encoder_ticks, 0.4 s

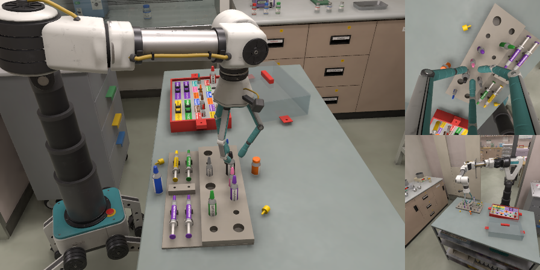R joints 68 87 -76 84 -90 83 14, 422 -579 117, -1 0 -100, -95 31 1, 28, tips 0 -20 199, 17 10 200, -18 10 200. Torso joints 461. Base. Camera 151 -1183 629, 26 78 -57, 94 -34 -4
2827,3042,1185,3003,1020,2988,2211,28,0,-20,199,17,10,200,-18,10,200,461,0,0,2048

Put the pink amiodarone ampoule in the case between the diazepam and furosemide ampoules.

2804,3039,1172,2993,1020,2951,2203,28,0,-20,199,18,11,199,-18,11,199,461,0,0,2048
